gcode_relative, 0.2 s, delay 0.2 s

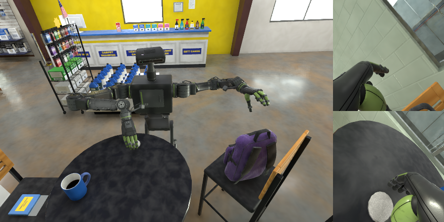R 400 -84 32, 1 0 -100, 94 35 1, 89, tips 15 -5 125, 21 99 125, 4 99 126, -12 100 122, -27 97 106. L 324 611 209, 71 28 -64, -60 -24 -77, 96, tips 15 12 123, 24 -106 124, 6 -106 125, -10 -40 66, -21 -39 60. Camera 1097 154 744, -81 -4 -58, -3 100 -4

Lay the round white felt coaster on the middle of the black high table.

T1 G91 G1 X0.1 Y-0.5 Z-7.0
